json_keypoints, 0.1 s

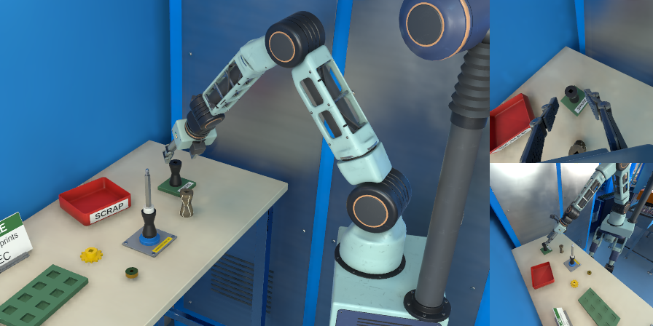R 539 -379 980, 37 -55 -75, -83 -56 0, 63. Base. Camera 133 1187 1865, 13 -86 -49, -99 -17 4
{"arm": {"points": [494.3, -313.4, 1070.5, 573.0, -355.8, 980.4, 504.3, -401.9, 980.1]}, "base": [0.0, 0.0, 0.000]}

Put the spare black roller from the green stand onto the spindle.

{"arm": {"points": [497.1, -319.2, 1044.6, 575.3, -361.1, 954.4, 509.9, -406.7, 954.1]}, "base": [0.1, -0.1, 0.000]}
